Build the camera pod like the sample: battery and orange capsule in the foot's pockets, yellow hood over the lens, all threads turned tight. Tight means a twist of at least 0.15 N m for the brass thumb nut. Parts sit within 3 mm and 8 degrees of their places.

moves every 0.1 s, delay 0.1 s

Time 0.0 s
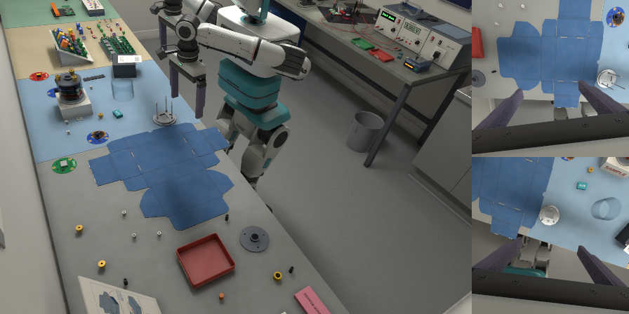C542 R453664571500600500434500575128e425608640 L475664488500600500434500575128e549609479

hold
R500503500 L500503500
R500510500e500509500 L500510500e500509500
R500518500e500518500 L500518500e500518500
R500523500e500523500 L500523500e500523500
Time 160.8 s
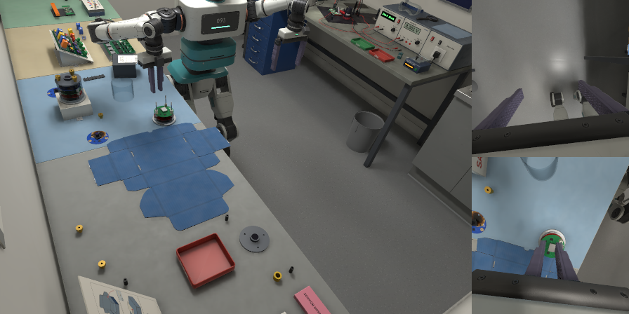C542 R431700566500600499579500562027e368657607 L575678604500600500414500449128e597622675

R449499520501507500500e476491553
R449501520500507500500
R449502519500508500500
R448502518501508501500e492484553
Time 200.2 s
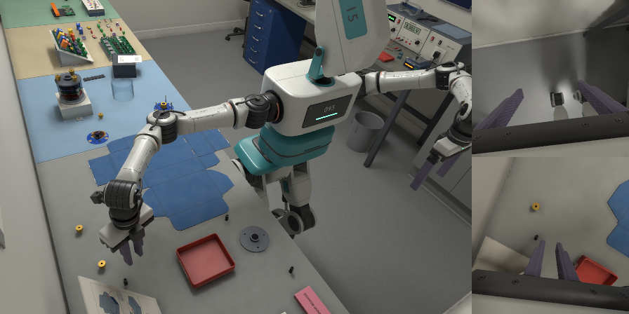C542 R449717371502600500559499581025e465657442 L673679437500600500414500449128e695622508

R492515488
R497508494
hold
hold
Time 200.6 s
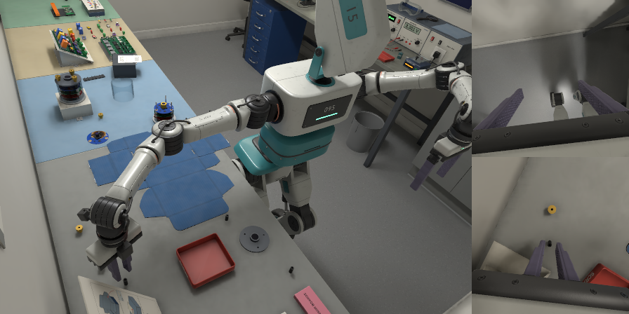C542 R445722367500600500558500581025e467658439 L673678437500600500414500449128e695622508

hold
R500507500
R500514500
R500517500
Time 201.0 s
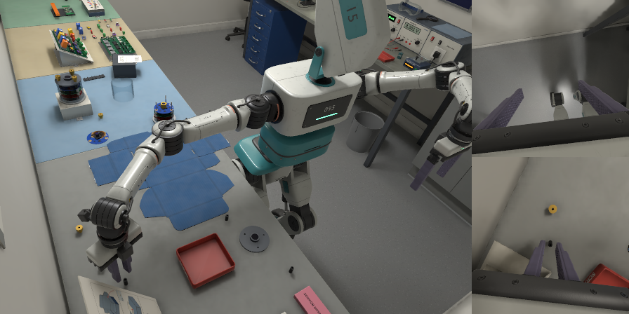C542 R445724367500600500558501581025e467658439 L673678437500600500414500449128e695622508

R500517499
R500515499
R500512500
R500507500
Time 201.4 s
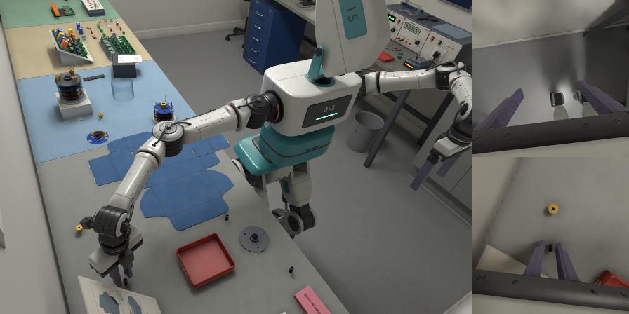C542 R445731366500600500558501581025e467659438 L673678437500600500414500449128e695622508

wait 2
R500499500500500500475
hold
R500500500
hold
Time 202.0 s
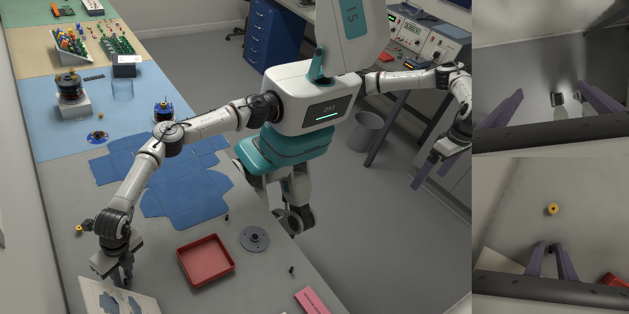C542 R445732366500600500558500581025e467659438 L673678437500600500414500449128e695622508

hold
hold
hold
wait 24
Re501501498
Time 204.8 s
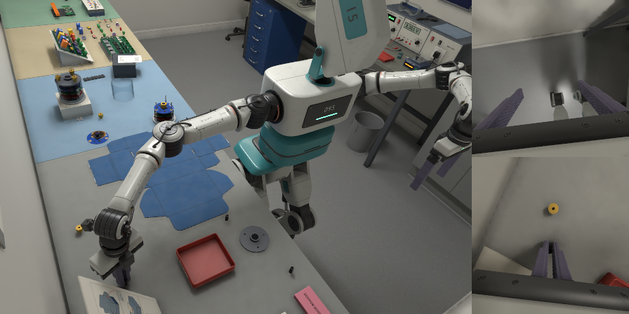C542 R445732366500600500558500581009e467659438 L673678437500600500414500449128e695622508

Re501501498
Re501501499
Re501501499
R500495500e500500499
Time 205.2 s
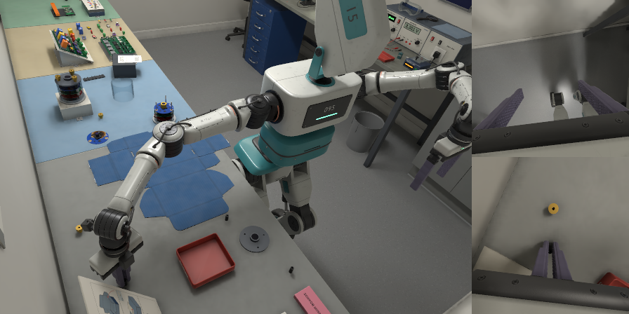C542 R445732366500600500558500581009e467659438 L673678437500600500414500449128e695622508

R500488500e500499500
R501475501500501500500e499496501
R501461501500503500500e500496500
R503452502500505500500e501497499
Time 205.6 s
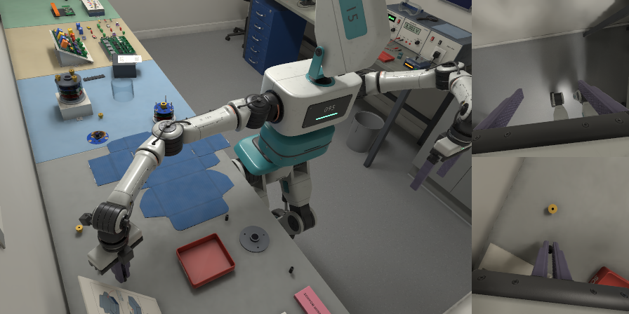C542 R446721366500600499560501580009e467658439 L673678437500600500414500449128e695622508

R506449505501506500500e501497498
R509448507501507500500e502496498
R511449509501507500500e502497497
R515451512501506500500e502497497
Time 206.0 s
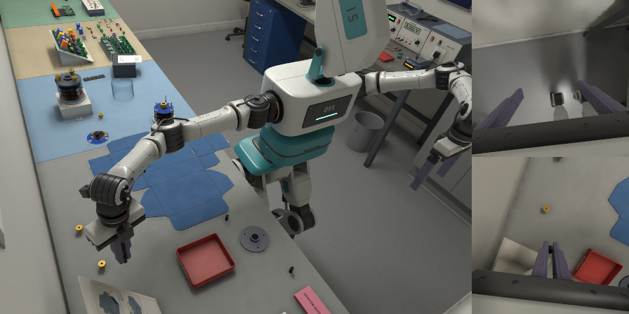C542 R449698369500600499568500573009e467656438 L673678437500600500414500449128e695622508

R518452514501506500500e496435525 Le500500500
R521454517501507500500e500406537
R532436517499508501500e505390542
R553408514498507504500e516377540
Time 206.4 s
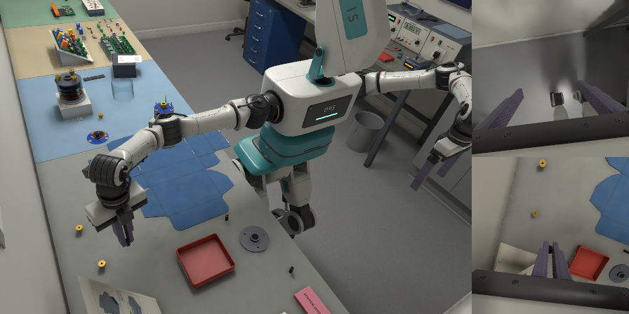C542 R447696379505600502575495566009e463652446 L673678437500600500414500449128e695622508

R575393512498507506500e527372536
R593396512499506506500e537376532
R602413515501505504500e540398527
R591444522502505501500
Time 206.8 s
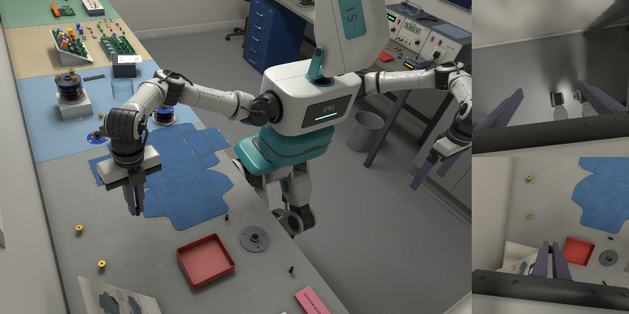C542 R469664387499600499581502558009e470616460 L673678437500600500414500449128e695622508

R556474526501506498500
R539487525501507496500
R543491524501507498500e503492515
R549495522500507499500e503493513
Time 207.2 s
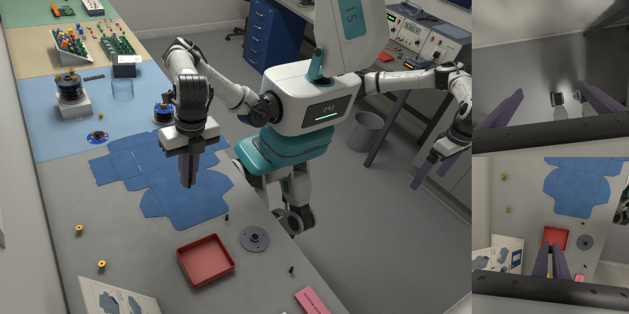C542 R491656399499600500586501550009e474608469 L673678437500600500414500449128e695622508

R549500520500507499500
R547508518501507499500e503496502
R548514514501507499500e498503494
R547521509500507498500e496507486
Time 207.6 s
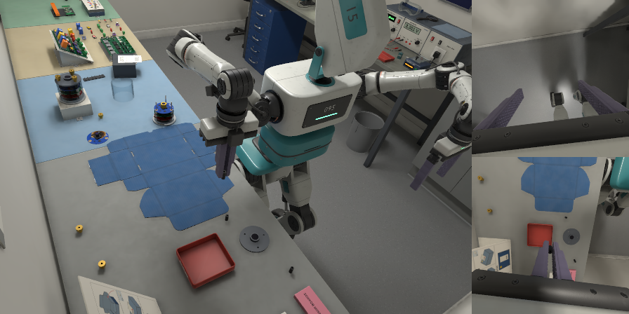C542 R513658407499600500591501541009e476606471 L673678437500600500414500449128e695622508

R544527505500507498500e500503484
R539533502500506499500e501504479
R535539498500506499500e502507475
R530544494500507499500e505504476
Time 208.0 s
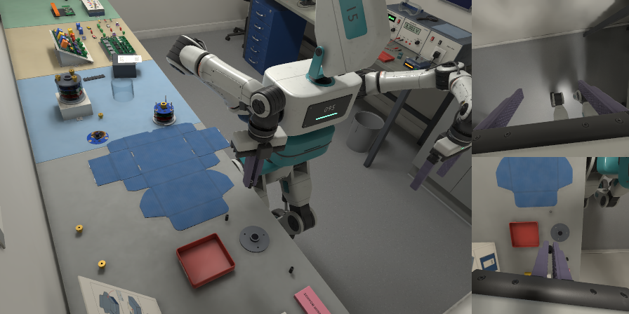C542 R530672410499600500595501532009e477607462 L673679437500600500414500449128e695622508

R524547493500507499500
R517548493499505499500
R511548493
R506540494499501498500
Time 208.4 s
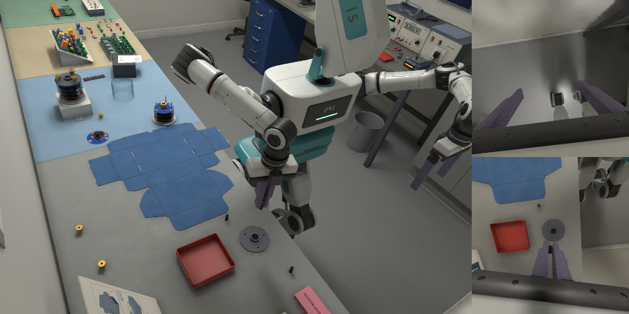C542 R539693407499600501597501525009e482607451 L673678437500600500414500449128e695622508

R502528497
R500515499
hold
R500501500
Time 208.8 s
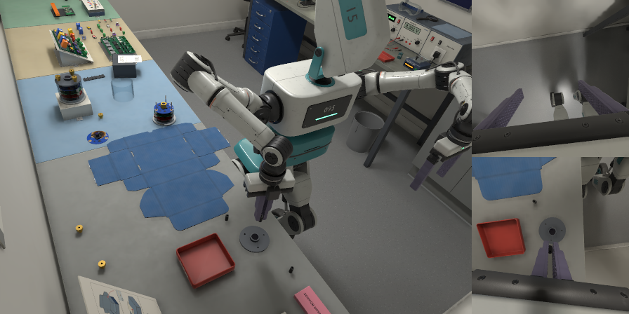C542 R539701407500600500597500525009e482609448 L673678437500600500414500449128e695622508

hold
hold
B498500500
B494500500
B488500500
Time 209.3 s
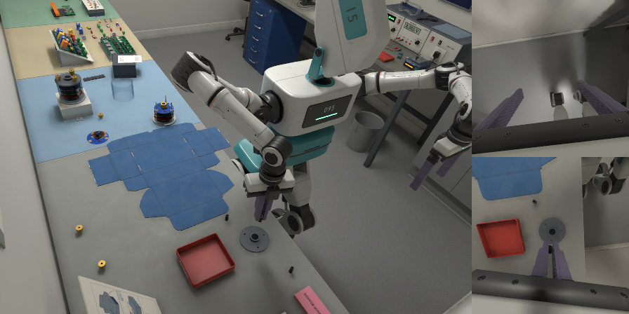C542 R539701408500600500597500525009e481609449 L672679438500600500414500449128e694622509

B481500500
B475500500
B469500500
R500500500 B464500500
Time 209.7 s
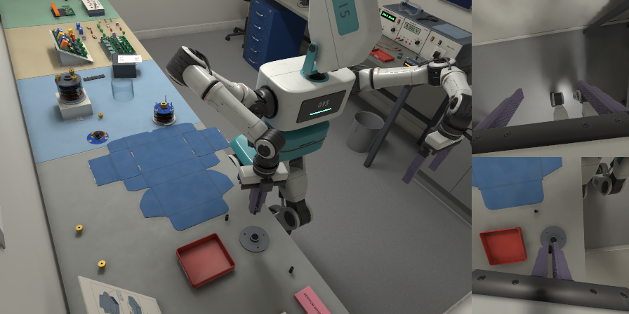C542 R534701417500600500597500525009e476609458 L667679447500600500414500449128e689622518

B459500500
B454500500
B449500500
B445500500
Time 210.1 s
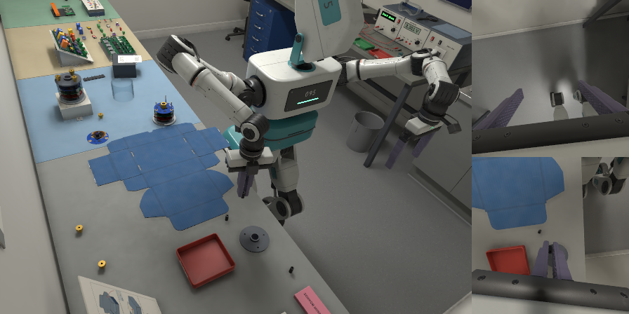C542 R524701434500600500597500525009e466609476 L657679464500600500414500449128e679622535

B441500501
B438500501
B435500500
B433500500
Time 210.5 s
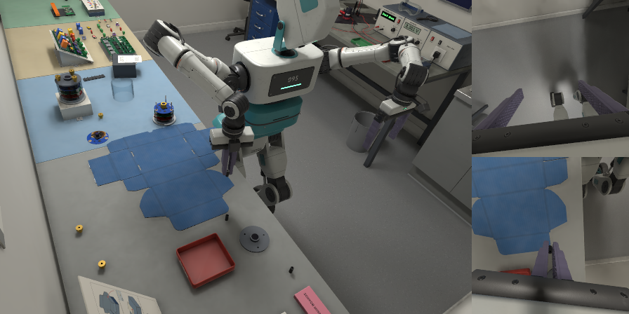C542 R510701458500600500597500525009e452609499 L643678488500600500414500449128e665622559

B431500500
B429500500
B428500500
B428500500
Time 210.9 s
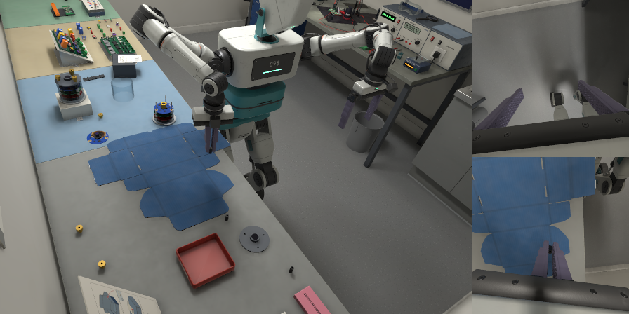C542 R494701485500600500597500525009e436609526 L627678515500600500414500449128e649622586

B428500500
B429500501
B430500501
B432500500
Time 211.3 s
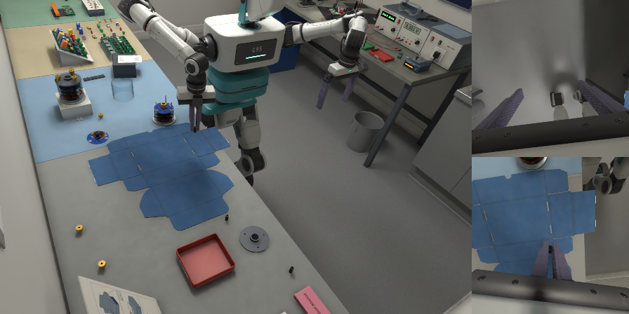C542 R478701512500600500597500525009e420609553 L611678543500600500414500449128e633622614

B434500500
B437500500
B440500500
B443500500
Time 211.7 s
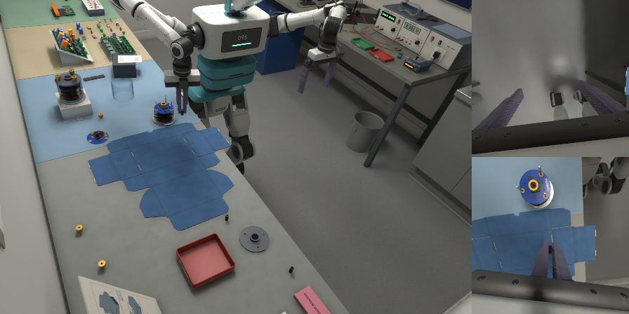C542 R464701536500600500597500525009e406609578 L597678567500600500414500449128e619622638

B447500500
B452500500
B457500500
B462500500
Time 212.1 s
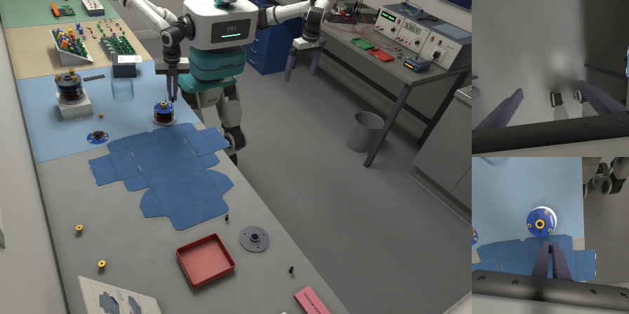C542 R453701555500600500597500525009e395609597 L586678586500600500414500449128e608622657

B467500500
B473500500
B479500500
B485500500
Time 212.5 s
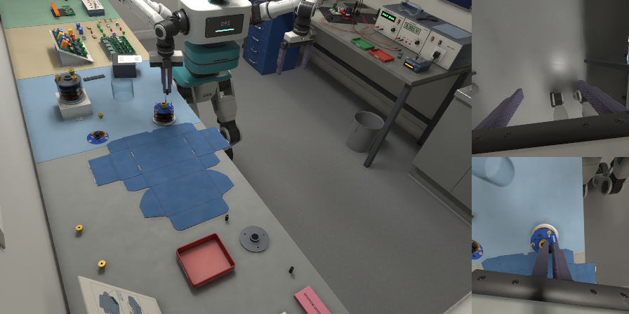C542 R446701566500600500597500525009e388609607 L579678597500600500414500449128e601622668

B491500500
hold
hold
hold
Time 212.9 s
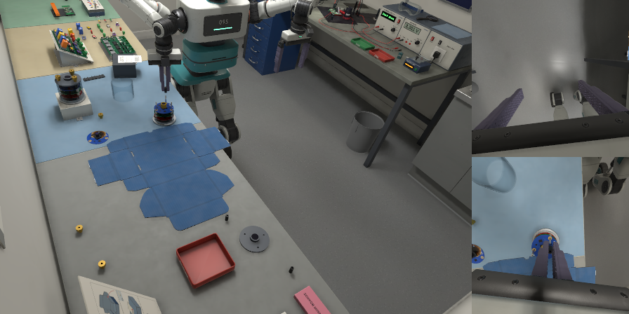C542 R445701568500600500597500525009e387609609 L578678598500600500414500449128e600622670

hold
hold
hold
hold
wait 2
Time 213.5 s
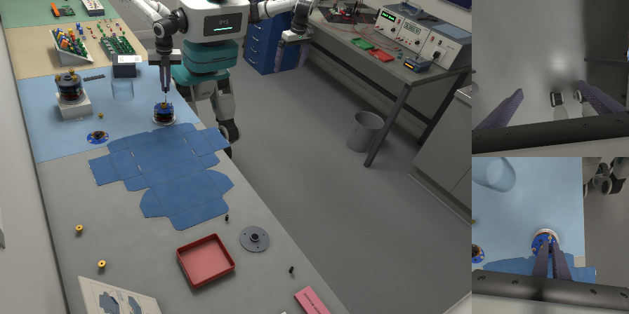C542 R445701568500600500597500525009e387609609 L578678598500600500414500449128e600622670

R500500501
hold
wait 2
R498503502
R498506504
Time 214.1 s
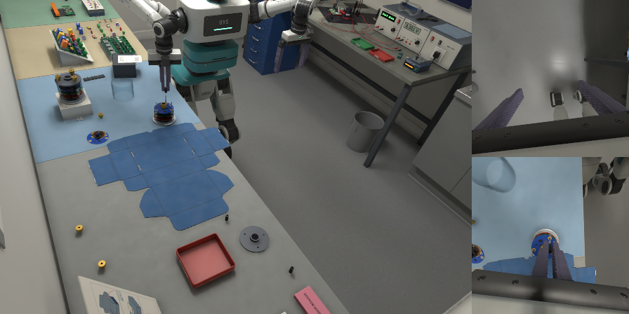C542 R445702568500600500597500525009e387610610 L578678598500600500414500449128e600622670

R499507503
R499507501
R499506501
R500505500
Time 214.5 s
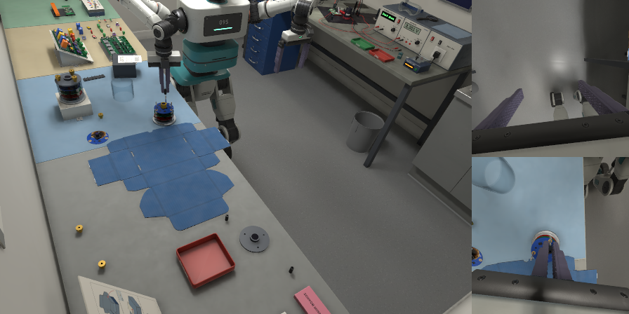C542 R444705569500600500597500525009e386610609 L578678598500600500414500449128e600622670

R500504500
R500503500
R500503500
R500503500
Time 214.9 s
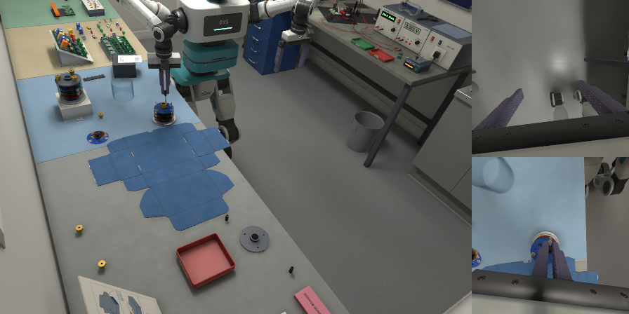C542 R444706569500600500597500525009e387610609 L578678599500600500414500449128e600622670

hold
R499502500
hold
hold
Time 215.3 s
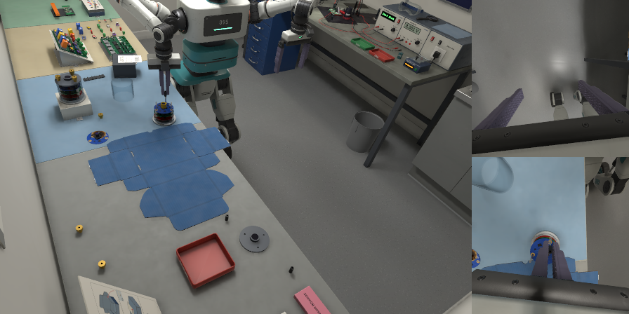C542 R444707569500600500597500525009e387611608 L578678598500600500414500449128e600622670

R500505500
R500512500
R500518500
R500519500
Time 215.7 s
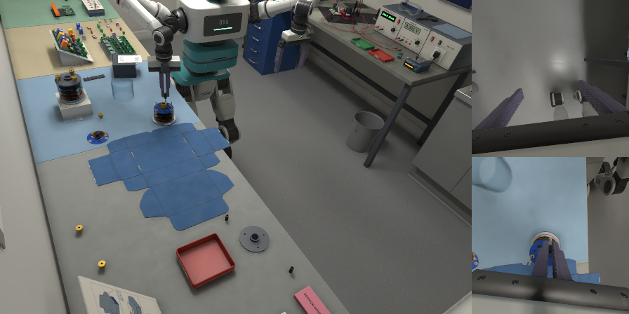C542 R444712569500600500597500525009e387612606 L578678598500600500414500449128e600622670

R500515500
R500509500500500500510
R500504500500500500507
R500502500
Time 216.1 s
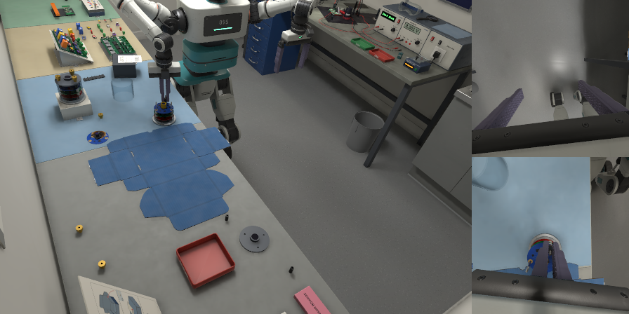C542 R444716569500600500597500525015e388613604 L578678598500600500414500449128e600622670

hold
hold
hold
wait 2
R500494500
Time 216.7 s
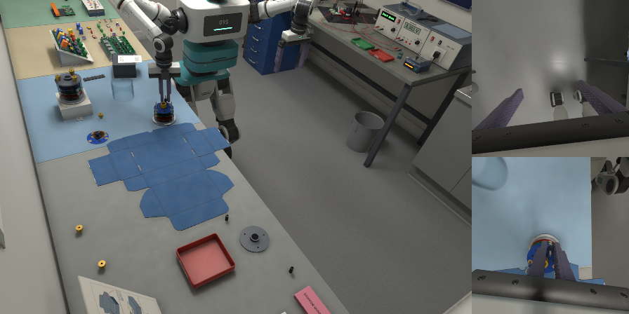C542 R444716569500600500597500525016e388613604 L578678598500600500414500449128e600622670

R500487500
R500478500
R500473500
R500478500
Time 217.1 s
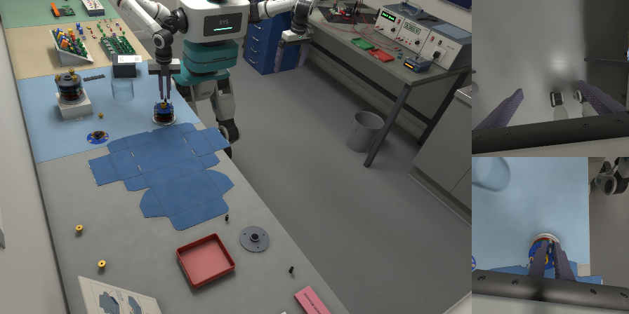C542 R444709569500600500597500525016e387611608 L578678598500600500414500449128e600622670

R500488500
R500495500
hold
hold
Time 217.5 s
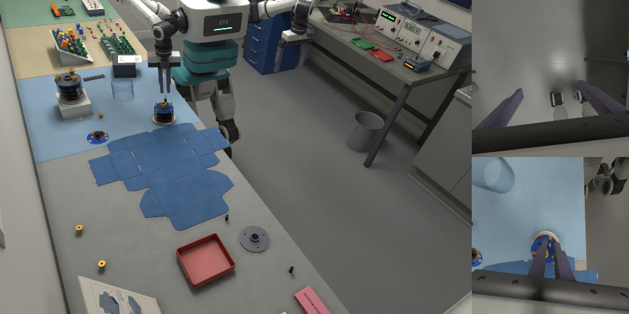C542 R444704569500600500597500525016e386610609 L578678598500600500414500449128e600622670

hold
B501500500
B505500500
B512500500
B519500500
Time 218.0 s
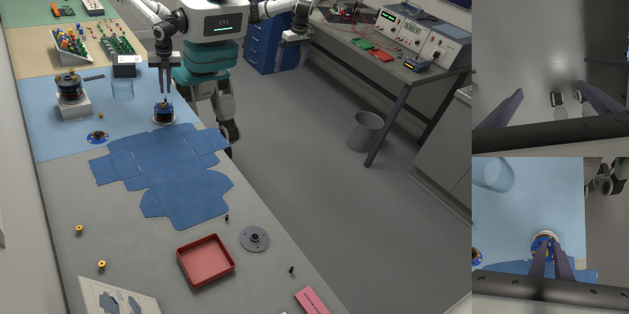C542 R445704568500600500597500525016e388610607 L579678597500600500414500449128e601622668

B526500500
B532500500
B537500500
B542500500
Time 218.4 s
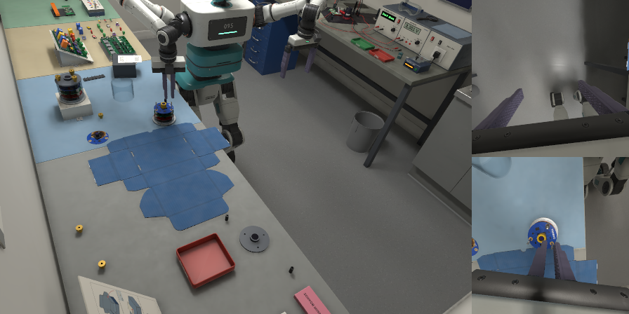C542 R452704556500600500597500525016e394610596 L586678585500600500414500449128e608622656

B547500500
B552500500
B556500500
B560500500
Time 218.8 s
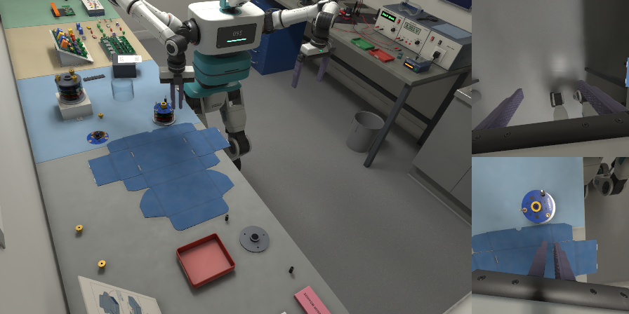C542 R464704536500600500597500525016e406610576 L598678565500600500414500449128e620622636

B564500500
B566500500
B568500501
B570500501
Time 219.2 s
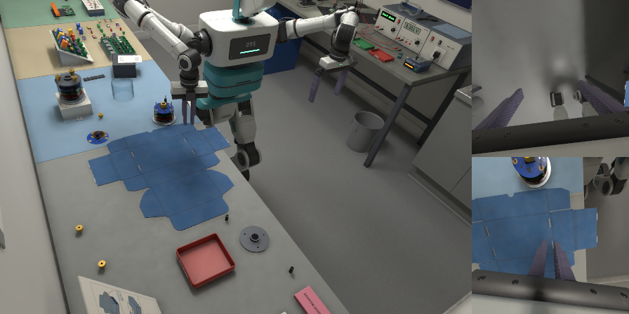C542 R479704511500600500597500525016e421610551 L613678540500600500414500449128e635622611

B571500500
B572500500
B572500500
B571500500
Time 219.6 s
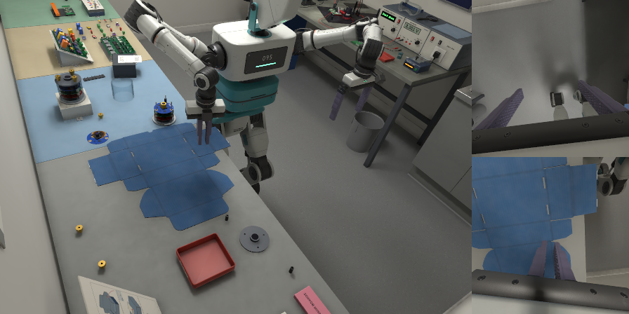C542 R495704483500600500597500525016e437610523 L629678513500600500414500449128e651622584

B569500500
B567500500
B565500500
B562500500
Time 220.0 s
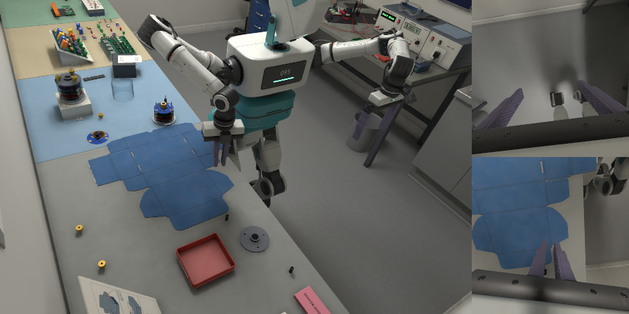C542 R511704457500600500597500525016e453610497 L645678487500600500414500449128e666622558

B559500500
B555500500
B550500500
B545500500
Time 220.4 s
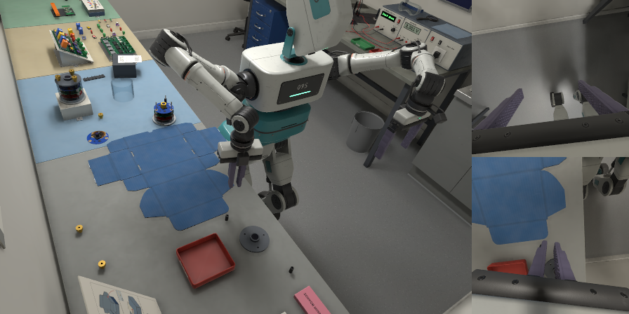C542 R523704436500600500597500525016e465610476 L657679465500600500414500449128e679622537

B540500500
B535500500
B529500500
B523500500
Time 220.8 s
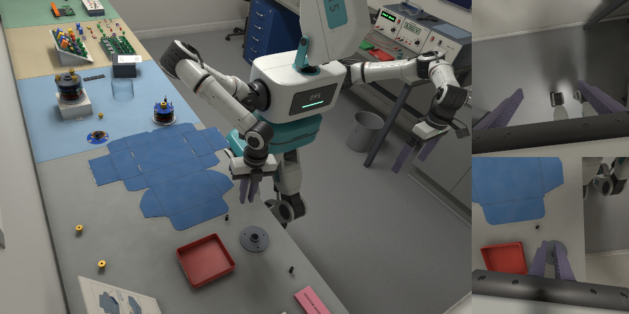C542 R531704422500600500597500525016e473610462 L665679452500600500414500449128e687622523

B517500500
B510500500
hold
hold
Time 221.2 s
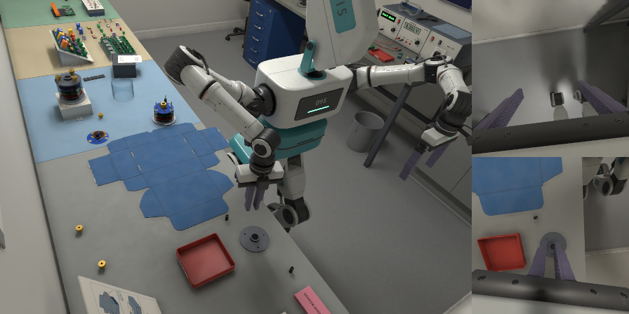C542 R534704418500600500597500525016e476610458 L668679447500600500414500449128e689622519

hold
hold
hold
R503496496500499500509
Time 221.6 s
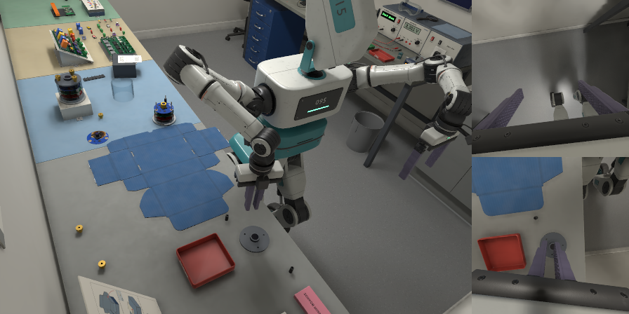C542 R534704418500600500597500525016e476610458 L668678448500600500414500449128e689622519

R508493491
R517494481500498500500
R524498472500496500500
R529503467500495500500
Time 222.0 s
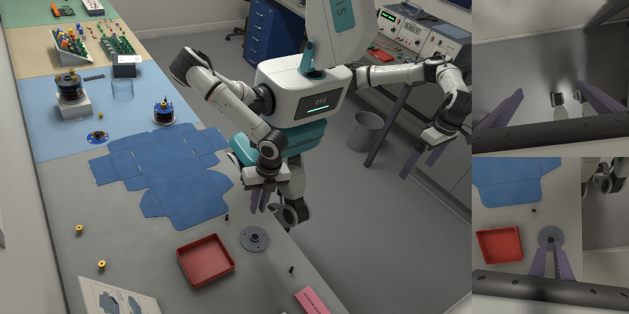C542 R541702411500600501596500528025e483609451 L668678448500600500414500449128e689622519

R531506464500495500500e532504466
R532509464499496499500e529512465
R531513464499496499500e526519466
R530517465499495499500e526523467
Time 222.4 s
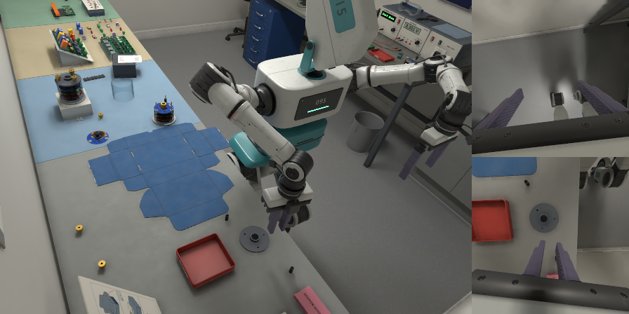C542 R555706396500600501594500535025e498613436 L668678448500600500414500449128e689622519

R528521467499495499500e527524470
R524526471499496499500e527520476
R519529477499497499500e525517481
R511524486e516513488
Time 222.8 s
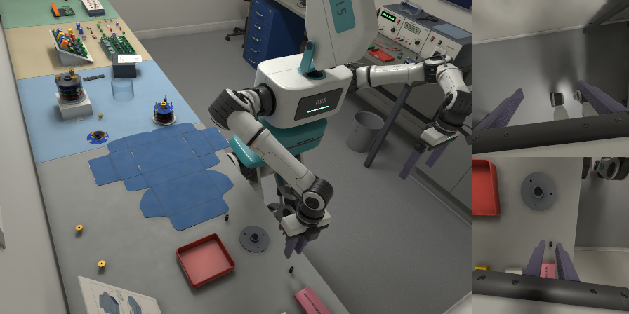C542 R566717384500600501591500541025e511622425 L668678448500600500414500449128e689622519

R504517493
R500508498
R500502500
hold
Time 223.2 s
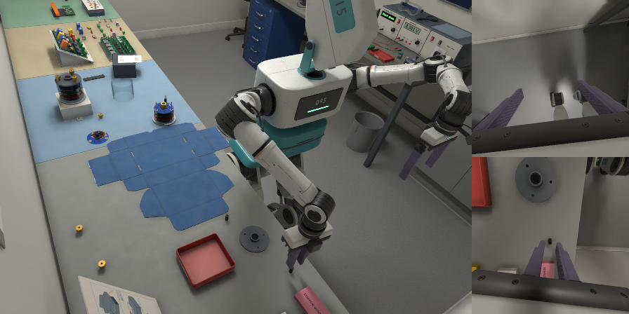C542 R568722382500600501591499541025e512624424 L668678448500600500414500449128e689622519

hold
R499502499500497500500
R499505499500494500500
R500509499500491500500
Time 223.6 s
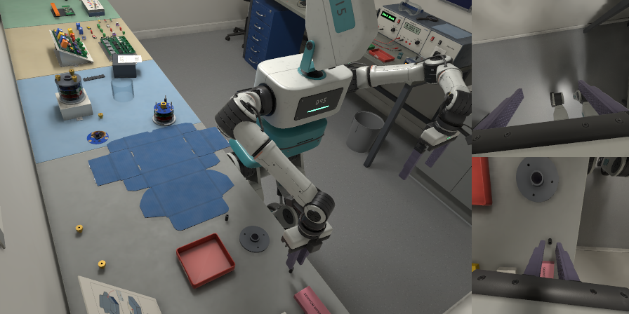C542 R567723382500600500589499545025e512625423 L668678448500600500414500449128e689622519

R500512499500489500500
R499514499500491500500
R499514500500495500500
R500514500
